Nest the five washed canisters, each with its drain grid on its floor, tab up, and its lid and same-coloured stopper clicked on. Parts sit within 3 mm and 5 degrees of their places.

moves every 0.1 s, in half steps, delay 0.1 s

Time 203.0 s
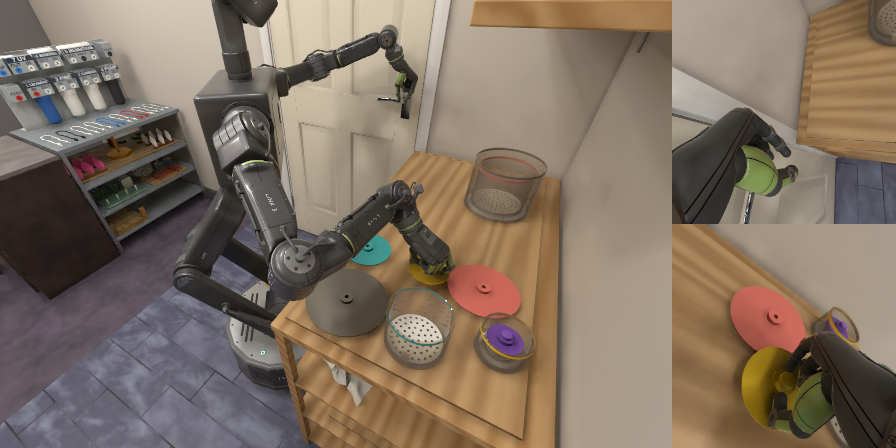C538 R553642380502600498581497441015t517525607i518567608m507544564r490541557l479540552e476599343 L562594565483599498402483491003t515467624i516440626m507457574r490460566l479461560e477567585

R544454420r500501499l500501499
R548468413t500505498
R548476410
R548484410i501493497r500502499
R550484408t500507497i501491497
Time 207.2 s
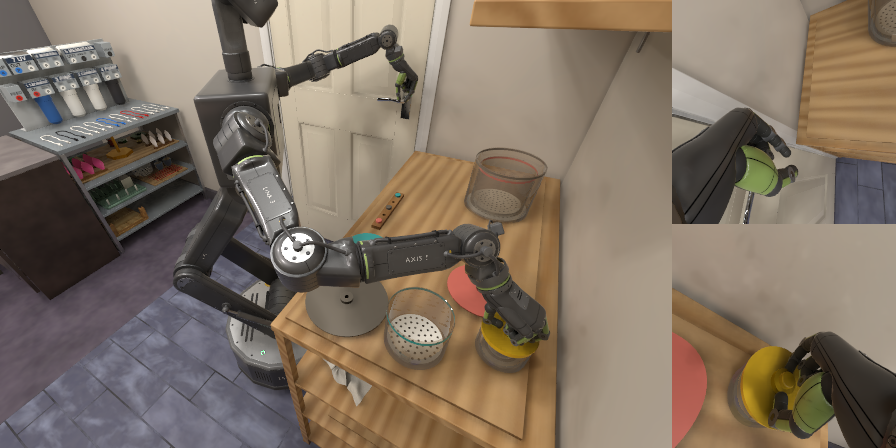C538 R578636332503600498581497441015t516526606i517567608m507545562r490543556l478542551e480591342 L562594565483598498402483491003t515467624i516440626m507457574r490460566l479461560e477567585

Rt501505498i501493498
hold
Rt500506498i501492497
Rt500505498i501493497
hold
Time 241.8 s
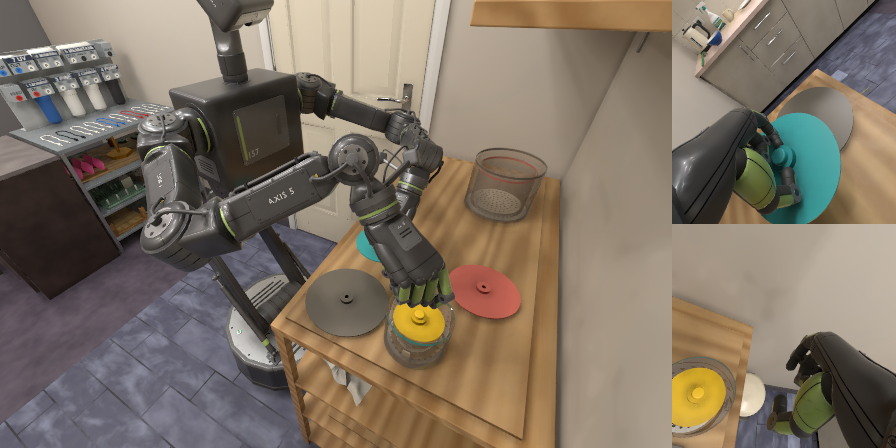C538 R522594322502600497567496425020t516523606i517572607m506544574r490540566l479539560e433576341 L524625385498600498559503580015t518474607i517433608m506455562r490457556l478458551e545589478

R480496472500482500500 L526478404499438499500e483468432
R490498487500492500500 L527480403499440499500
L527484403499446499500
L527488403499450499500
L526496412499458499500
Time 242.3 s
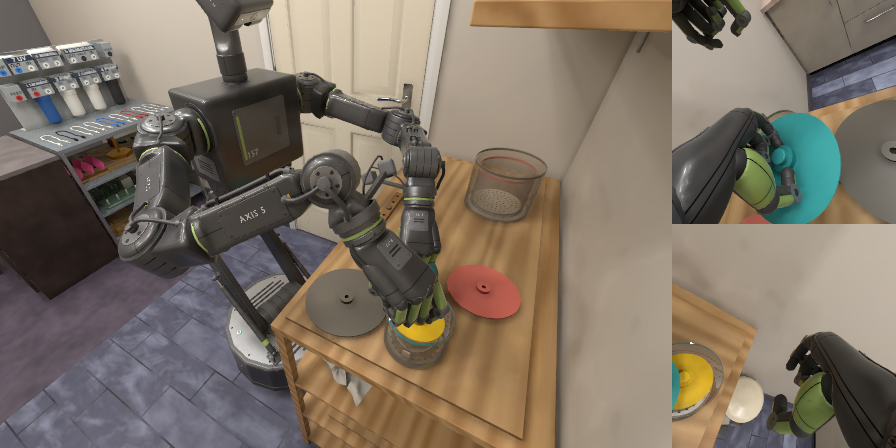C538 R518594316502600498577497436020t516523606i517572607m506544574r490540566l479539560e428576339 L531620358499600497508503600015t517474607i517432608m506455562r490457556l478458551e539581458

L520508432499470499500
L513514459499482499500
L507508484
L503502500t500485494i503515493
R500496506 Lt500490496i502511495
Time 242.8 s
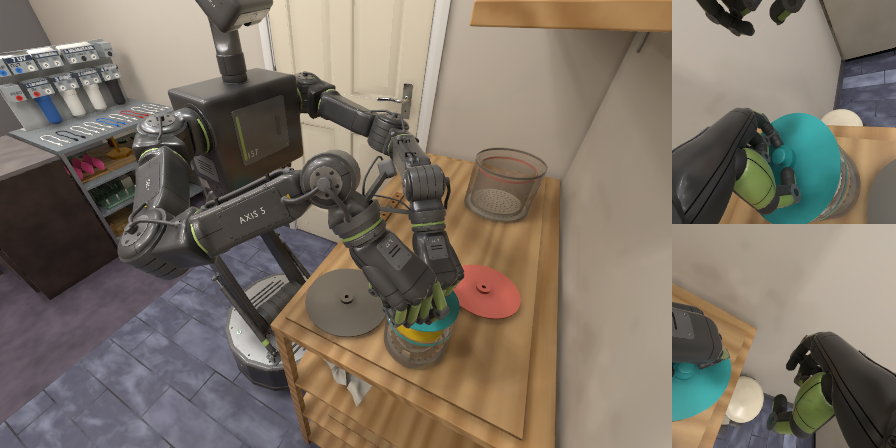C538 R518594316502600498577497436020t516523606i517572607m506544574r490540566l479539560e428576339 L535621341500600497484503599015t517474607i517432608m506455562r490457556l478458551e529578444

Lt499493497i501508496
hold
hold
R501498504 L499498504
hold
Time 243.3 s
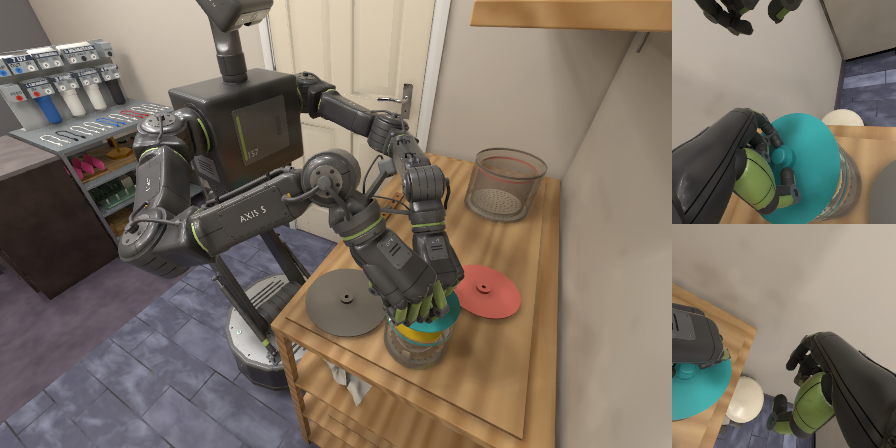C538 R518594317502600498577497436020t516523606i517572607m506544574r490540566l479539560e428576339 L535622342500600497485503599016t517474606i517432608m506455562r490457556l478458551e529579444

R500498506
hold
hold
L501514504
L503532506
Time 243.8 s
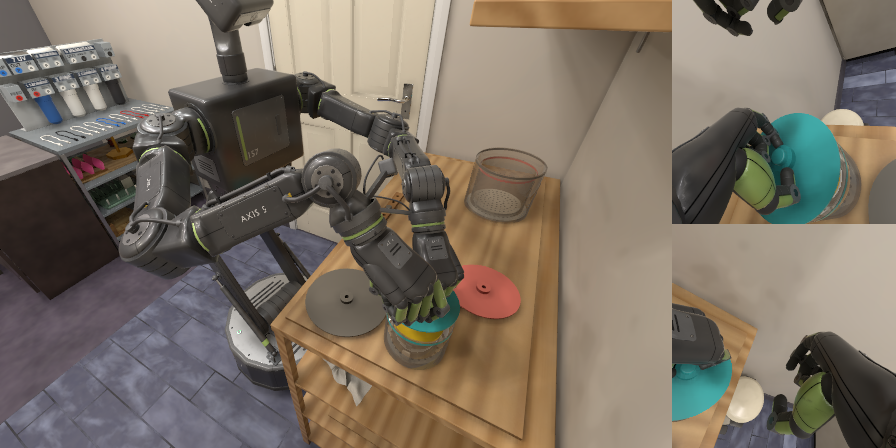C538 R518594317502600498577497436020t516523606i517572607m506544574r490540566l479539560e428576339 L535622342500600497485503599016t517474606i517432608m506455562r490457556l478458551e529579444

L503536506
L501526504
L497518503
L497514503
hold
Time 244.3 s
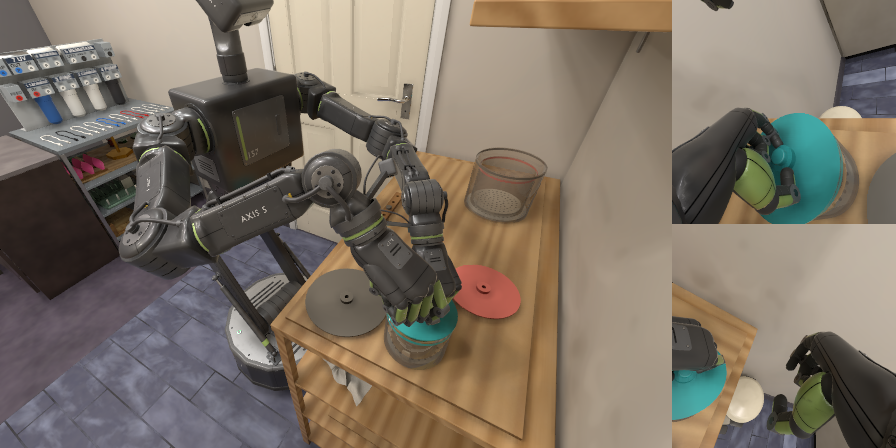C538 R518594317502600498577497436020t516523606i517572607m506544574r490540566l479539560e428576339 L536630342500600497485503599016t517474606i517432608m506455562r490457556l478458551e528583444

hold
hold
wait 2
L500496506
hold
hold
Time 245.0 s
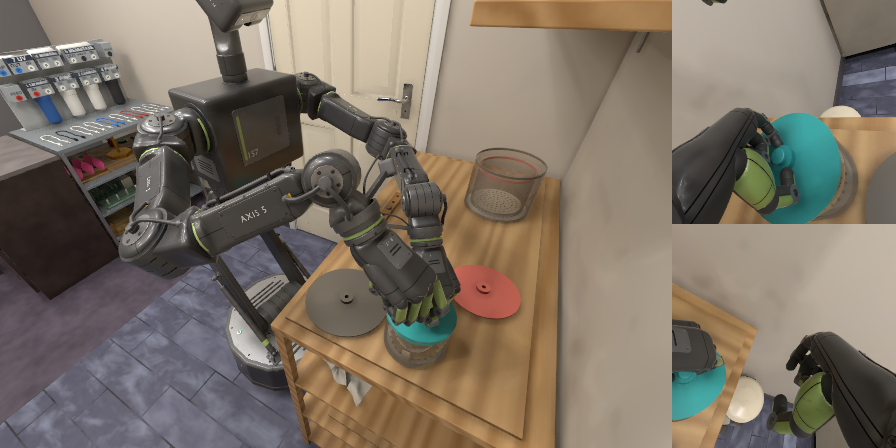C538 R518594317502600498577497436020t516523606i517572607m506544574r490540566l479539560e428576339 L536631342500600497485503599016t517474606i517432608m506455562r490457556l478458551e528583444

hold
L500510503
L500522503
R500498503 L499534504t501493498i502510496
L500544506t501491498i502512496
L500544506t501489497i502513495
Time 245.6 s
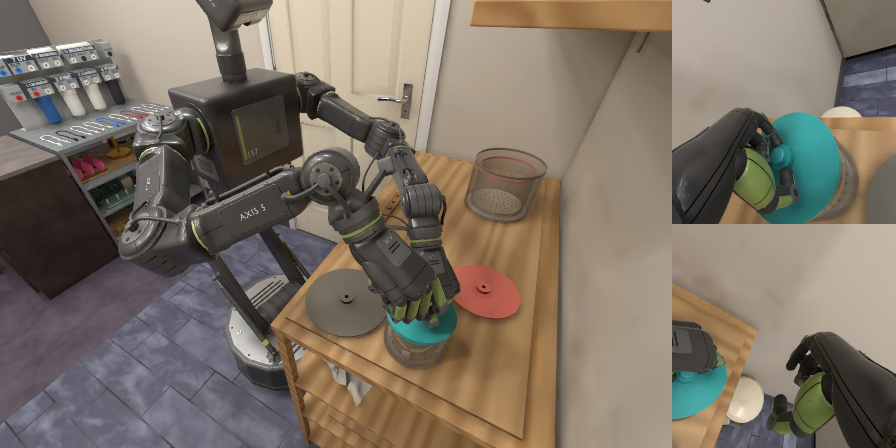C538 R518594317503600498577496436020t516523606i517572607m506544574r490540566l479539560e428576339 L536631342500600495485505599016t517474605i517431607m506455562r490457556l478458551e527584444

L501542504t502488497i503515494
L501532504t502486497i503517494
L501518504t502484496i503518493
L499506504e506496506
L500498506
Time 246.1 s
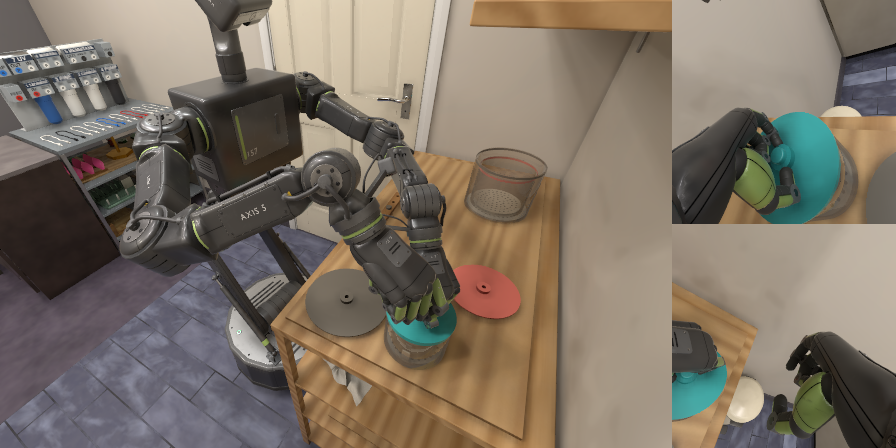C538 R518594317502600498577497436020t516523606i517572607m506544574r490540566l479539560e428577339 L536631342500600496485504599016t517474605i517432607m506455562r490457556l478458551e527584443

L500496506
hold
hold
hold
L500472506499498499500
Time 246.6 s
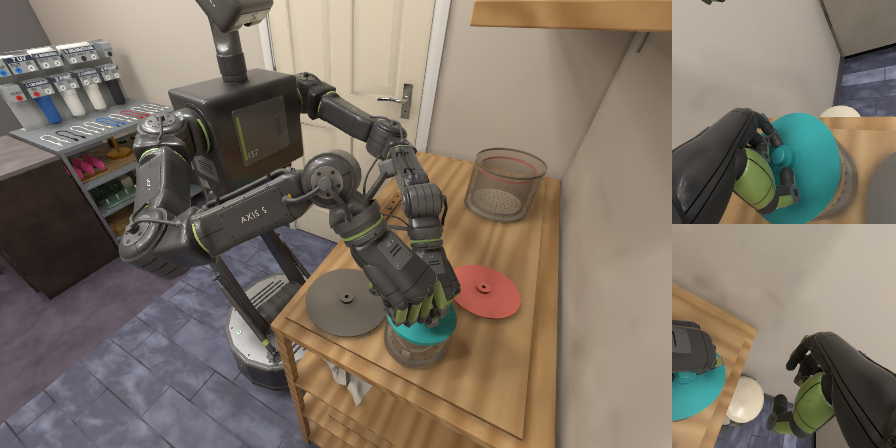C538 R518594317502600498577497436020t516523606i517572607m506544574r490540566l479539560e428577339 L536631342500600497485503599015t517474606i517432608m506455562r490457556l478458551e528583444

L500442506499496499500
L501410507499494499500
L506396514500492500500
L511392523499492501500
L518396533499492501500
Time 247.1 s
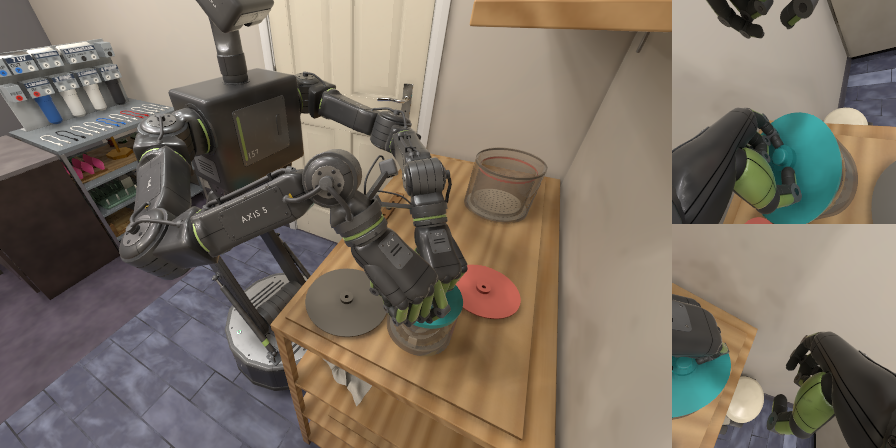C538 R518594317502600498577497436020t516523606i517572607m506544574r490540566l479539560e428576339 L537616343501600497481503598015t518474607i517433608m506455562r490457556l478458551e531576445

L528408543500490500500e523454526
L537418554500488500500e527456533
L546434567500488500500t500483492e532470547
L552448575500488500500e534482554
L556464579500486500500e534490565
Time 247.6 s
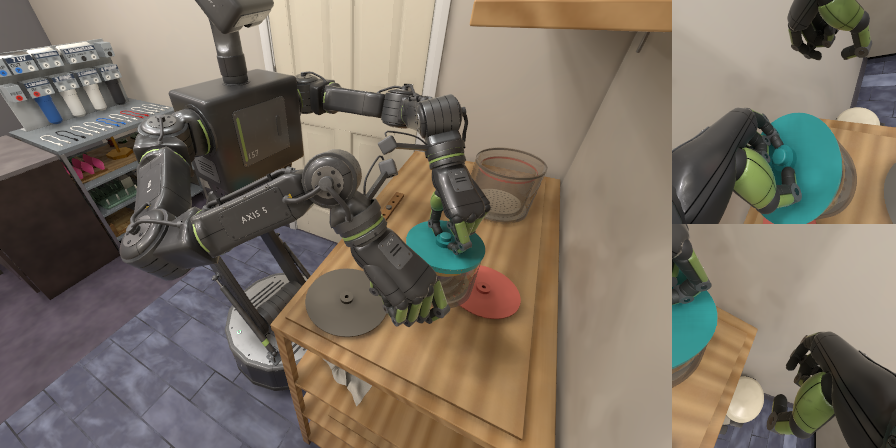C538 R518594317502600498577497436020t516523606i517572607m506544574r490540566l479539560e428577339 L545594355501600496471504596015t518474607i517433608m506455562r490457556l478458551e539565455

L558478584500486500500e532496564
L559484585500486500500e529498567
Re506506503 L559488585501486501500
L559488582501486501500
L558490584500486500500
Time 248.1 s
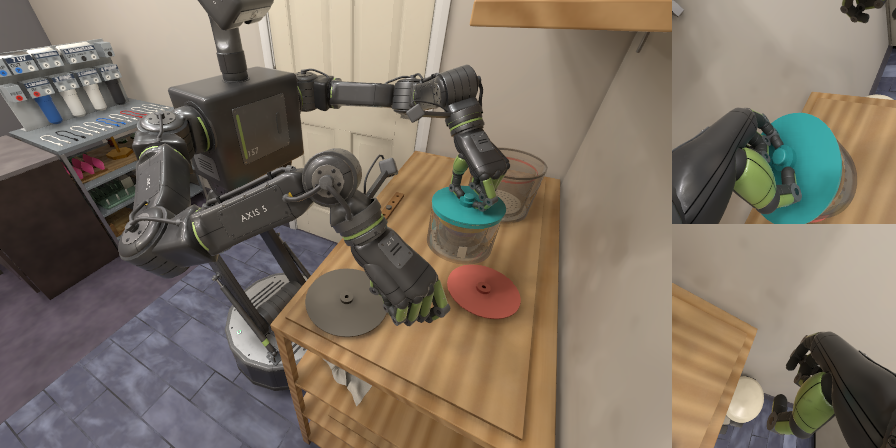C538 R518594317503600498577497436020t516523606i517572607m506544574r490540566l479539560e428576339 L562588376502600496459504591015t518474607i517432608m506455562r490457556l478458551e547564473

L559484582499484499500e514496562
L558486584500484500500e510494561
L559486582500484500500e507496555
L558490584503484500500e503500557
L559484582500486500500
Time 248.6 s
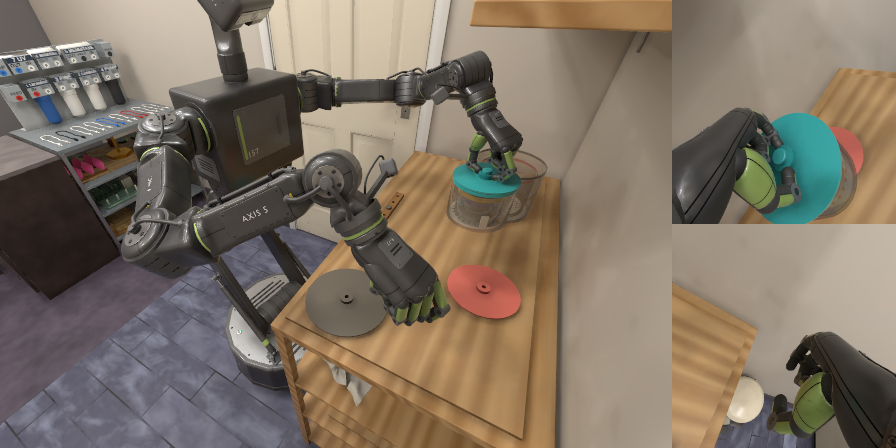C538 R518594317502600498577497436020t516523606i517572607m506544574r490540566l479539560e428577339 L578587398502600497446504584015t518474607i517432609m506455562r490457556l478458551e551565491

L559486582500486500500
L558488581500484500500
L556488582501484499500
L556486582501486499500
L558486584500486500500
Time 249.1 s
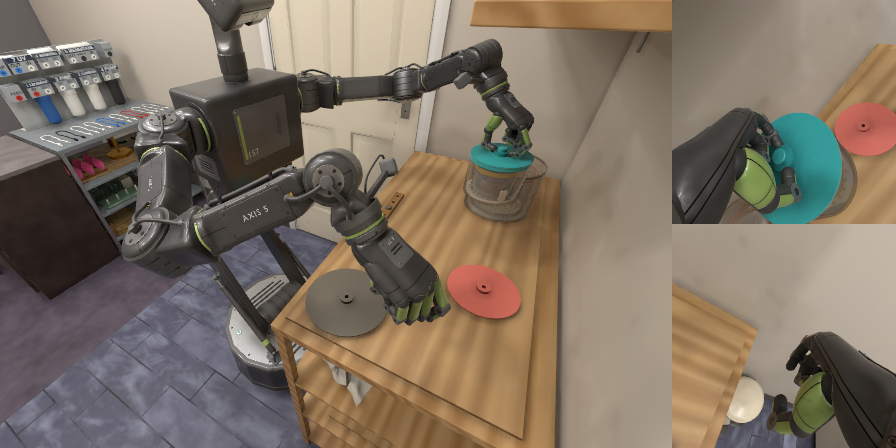C538 R518594317502600498577497436020t516523606i517572607m506544574r490540566l479539560e428577339 L595584419502600497435504576015t518474607i517432609m506455562r490457556l478458551e551565505

L559486582500486500500e494492531
L556488579500488500500t499484492i504517491e493492530
L556486579501488499500e493490524
L556486582501488499500
L556488582500488500500
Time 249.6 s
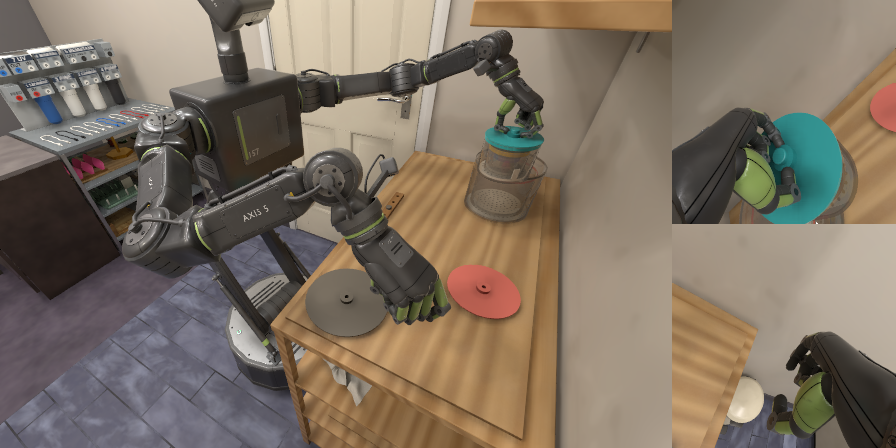C538 R518594317502600498577497436020t516523606i517572607m506544574r490540566l479539560e428577339 L612582441503600498426503567015t517474607i520432609m506455562r490457556l478458551e549563515

L556488579499490499500
L556494579500490497500
L555498578501490499500
L544508564
L530514544500496500500
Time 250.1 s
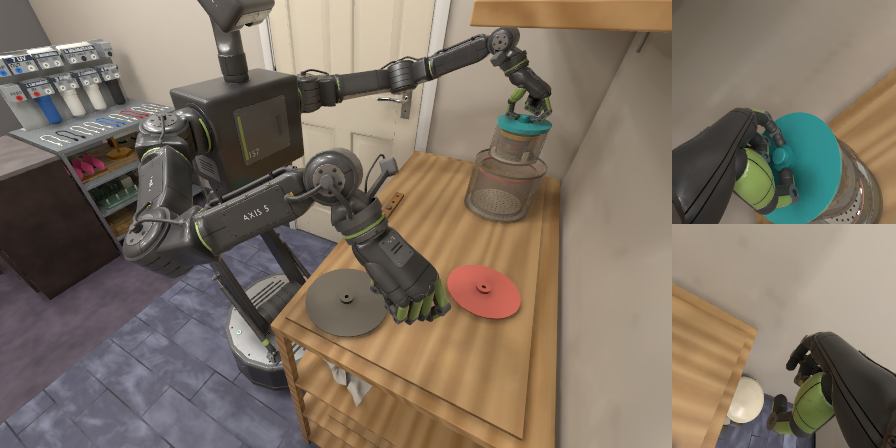C538 R518594317502600498577497436020t516523606i517572607m506544574r490540566l479539560e428577339 L628582463503600498420503560015t516474607i520432609m506455562r490457556l478458551e549562517

L513510521
L500498506
Lt503484492
hold
hold
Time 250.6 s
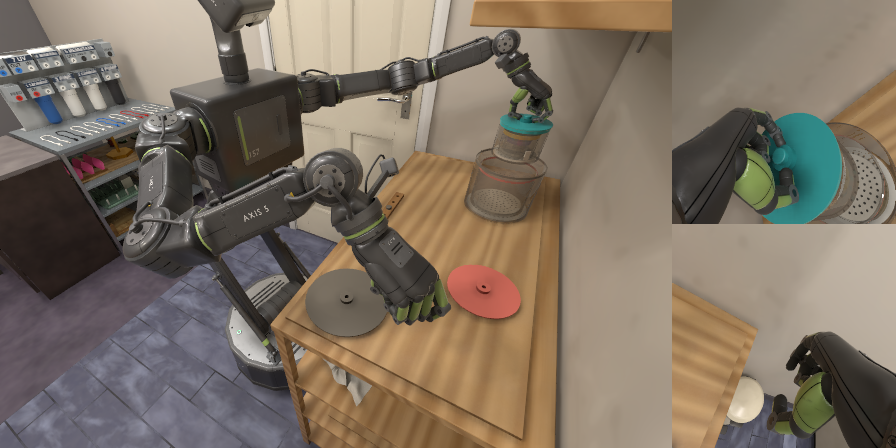C538 R518594317502600498577497436020t516523606i517572607m506544574r490540566l479539560e428577339 L633584469503600498419503558015t516474607i520432609m506455562r490457556l478458551e549562516

hold
L494494497
L493494496
hold
hold
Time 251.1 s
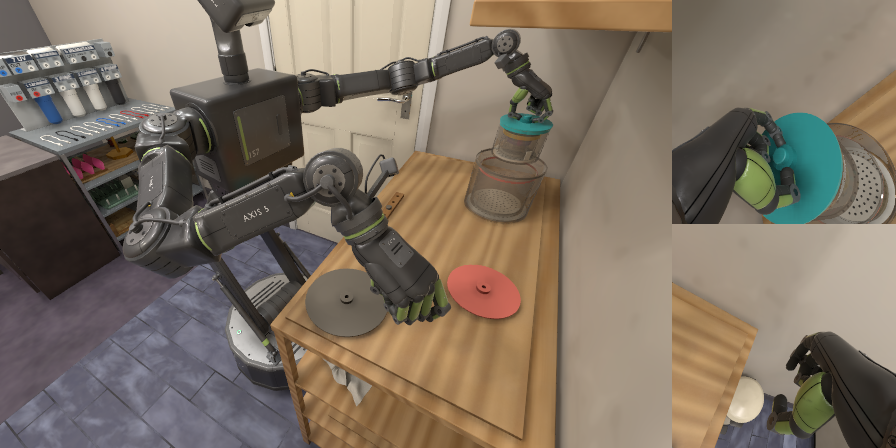C538 R518594317502600498577497436020t516523606i517572607m506544574r490540566l479539560e428577339 L633584469503600498419503558015t517474607i520432609m506455562r490457556l478458551e549562516

L494494500
Lt503483492i500517491
hold
hold
hold
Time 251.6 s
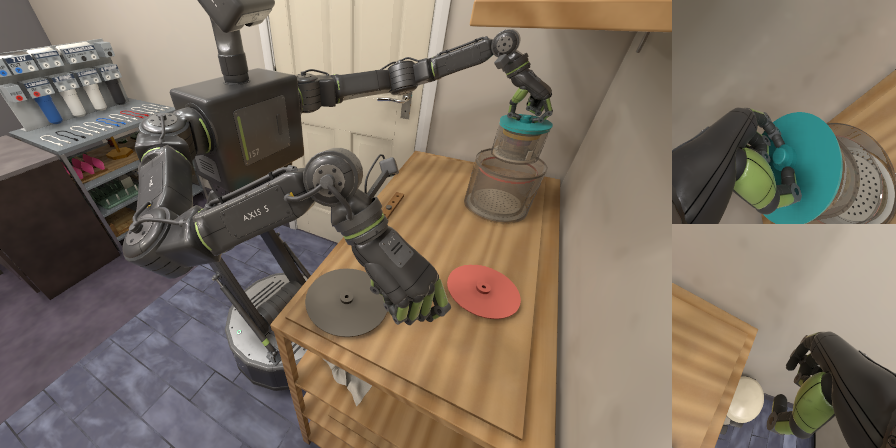C538 R518594317502600498577497436020t516523606i517572607m506544574r490540566l479539560e428577339 L633584468503600498419503558015t519474607i518432609m506455562r490457556l478458551e549562516

hold
hold
hold
hold
hold
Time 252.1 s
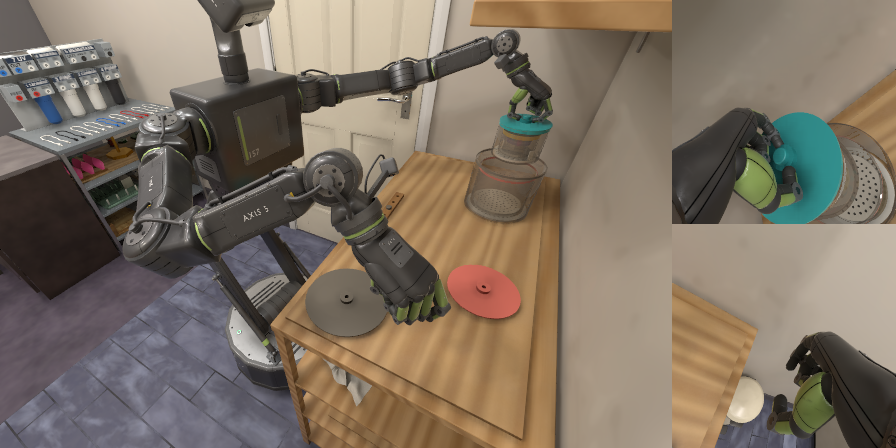C538 R518594317502600498577497436020t516523606i517572607m506544574r490540566l479539560e428577339 L633584468503600498419503558015t520474607i518433609m506455562r490457556l478458551e549562516

hold
hold
hold
Lt499484492
hold
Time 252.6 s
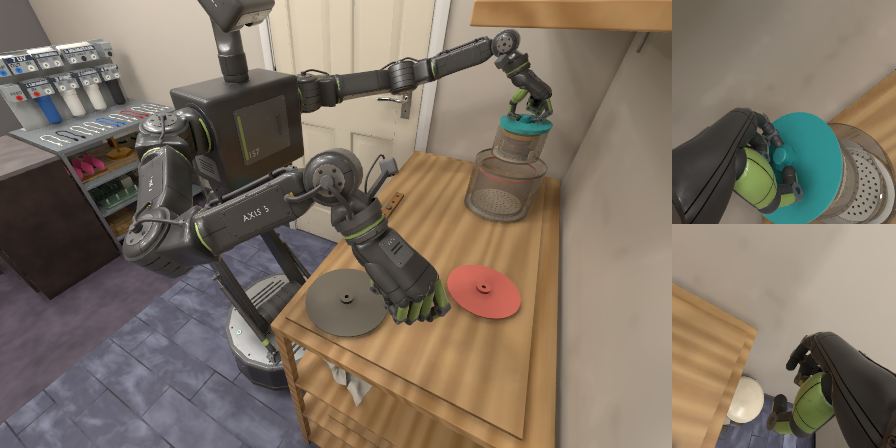C538 R518594317502600498577497436020t516523606i517572607m506544574r490540566l479539560e428577339 L633584468503600498419503558015t520474607i518433609m506455562r490457556l478458551e549562516

hold
hold
L489510494
L484530490
L487546493
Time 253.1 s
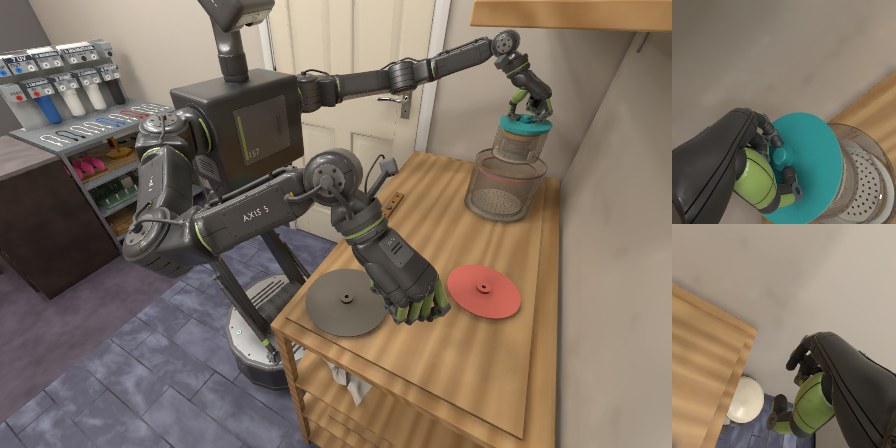C538 R518594317502600498577497436020t516523606i517572607m506544574r490540566l479539560e428577339 L632586468503600498419503558015t519474607i518433609m506455562r490457556l478458551e549563517

L493554496
L494560500e496524513
L494560500e497518511
L496558499
L496560499
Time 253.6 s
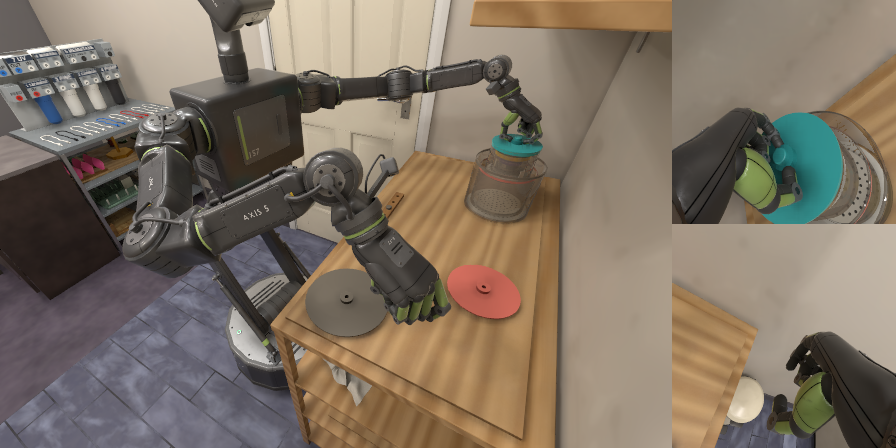C538 R518594317502600498577497436020t516523606i517572607m506544574r490540566l479539560e428577339 L631602467503600498419503558015t519474607i518432609m506455562r490457556l478458551e547570522

L496558499
L496558501t498484492
L496548501
L497536500
L496528499
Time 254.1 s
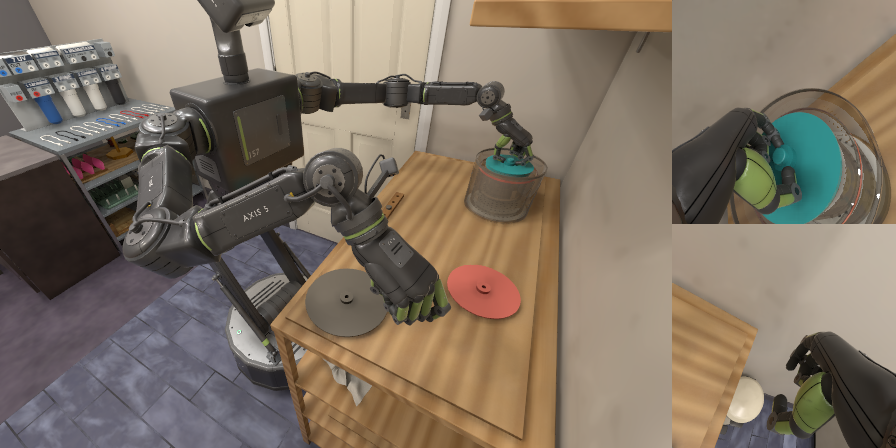C538 R518594317502600498577497436020t516523606i517572607m506544574r490540566l479539560e428577339 L631619467503600498419503558015t518473606i518432609m506455562r490457556l478458551e546576524

L496522499
L496510499
L497500500
hold
hold
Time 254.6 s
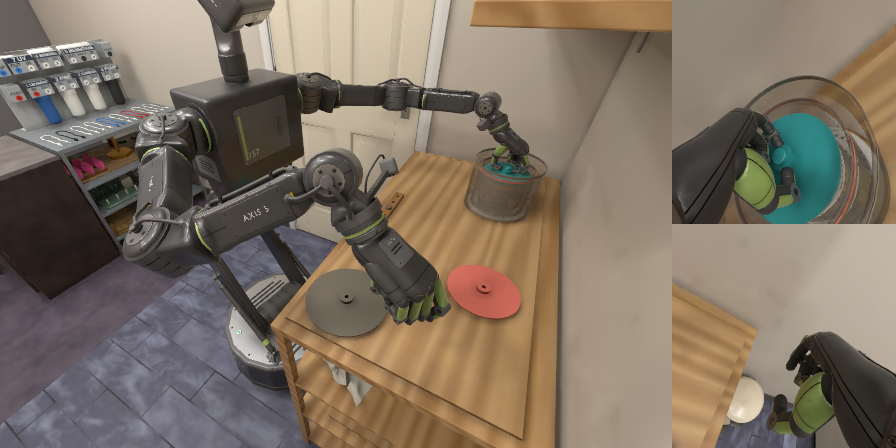C538 R518594317502600498577497436020t516523606i517572607m506544574r490540566l479539560e428577339 L631625467503600498419503558015t517474606i518432609m506455562r490457556l478458551e546578523

hold
hold
hold
L496494499
L496496499
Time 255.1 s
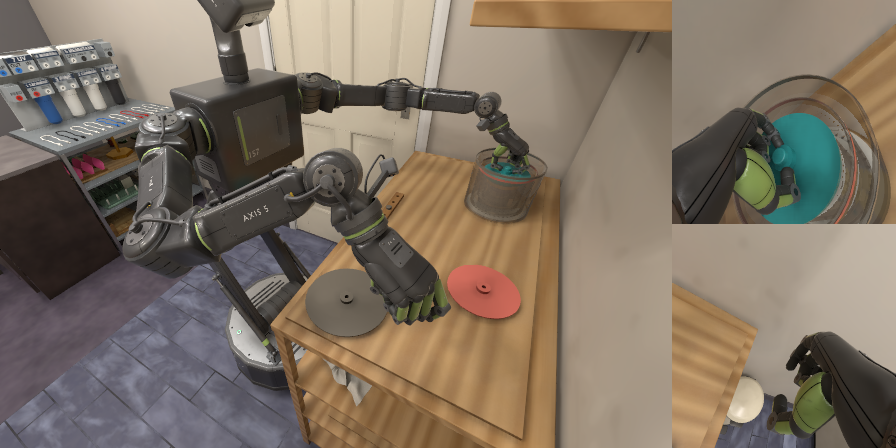C538 R518594317502600498577497436020t516523606i517572607m506544574r490540566l479539560e428577339 L631625467503600498419503558015t517474606i518432609m506455562r490457556l478458551e546578523

L496498499
L496500499
L496502499
L497504500
L496506501
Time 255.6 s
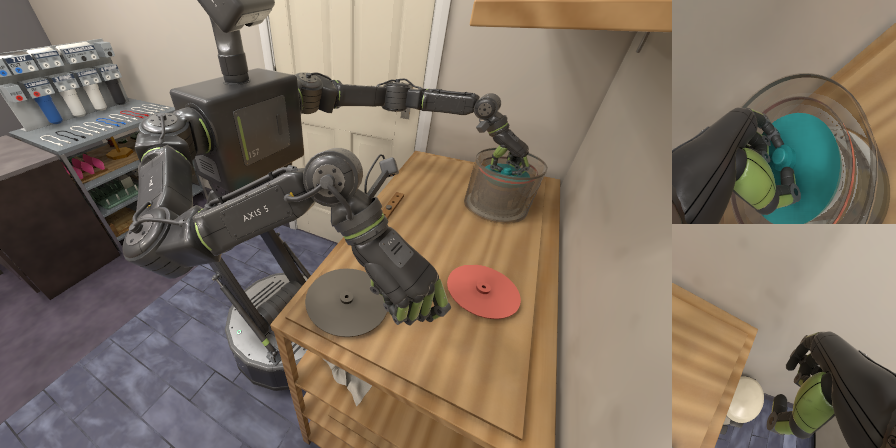C538 R518594317502600498577497436020t516523606i517572607m506544574r490540566l479539560e428577339 L631626467503600498419503558015t517474606i518432609m506455562r490457556l478458551e546579523

L496508501
L497494500
hold
hold
hold
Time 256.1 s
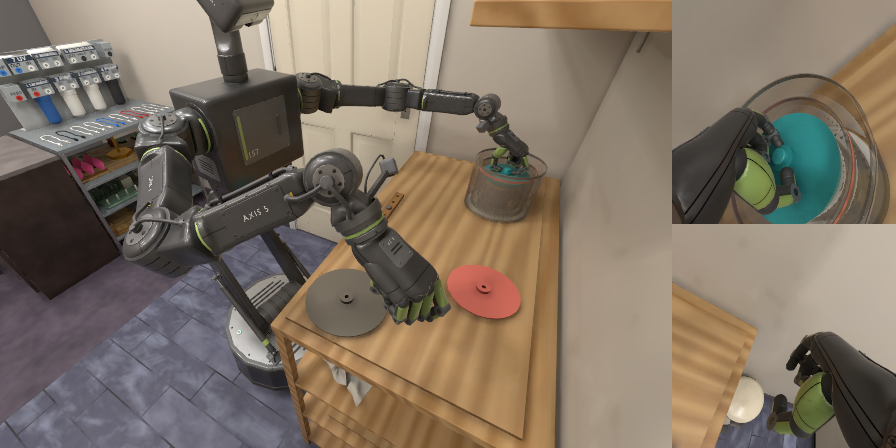C538 R518594317502600498577497436020t516523606i517572607m506544574r490540566l479539560e428577339 L631626467503600498419503558015t517474606i518432609m506455562r490457556l478458551e546579523

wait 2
L496498501t500488495i502513494
Lt500496499i501504499
Lt500501500i500499500
Lt500504500i500497500
Li499496500
hold
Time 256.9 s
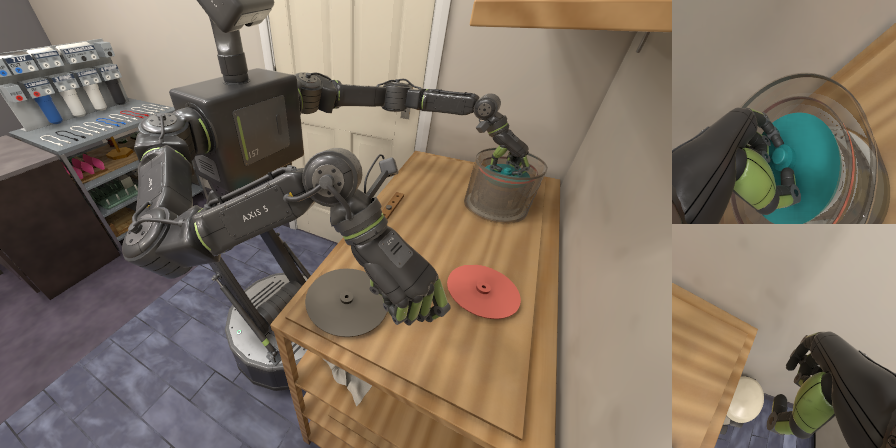C538 R518594317502600498577497436020t516523606i517572607m506544574r490540566l479539560e428577339 L631626467503600498419504558017t517475606i518431609m506455562r490457556l478458551e546579523

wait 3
L496496499i500499500
L496494499
L497494500
Lm500501504r500501502l500501501
Li500501499m500502507r500502506l501502505
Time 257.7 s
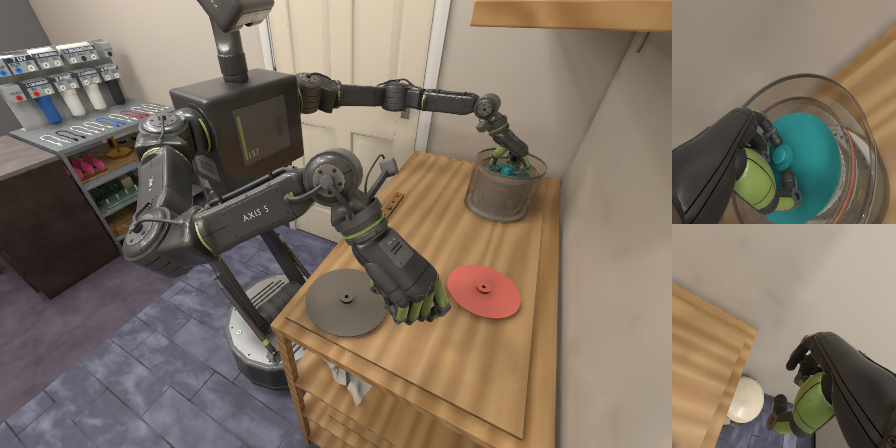C538 R518594317502600498577497436020t516523606i517572607m506544574r490540566l479539560e428577339 L631626467503600498419503558021t517478606i517427609m506455562r490457556l478458551e546579523

Lm500501508r500501504l500502504
L497490500t500497500i500502499m500501508r500502508l501502507
L497468500t500490497i501510496m500500504r500501505l501501504
L496440499t500497500i500504500m500500503r500501505l501500504
L496414499t501489496i502511496m500499500r500499500l500499500
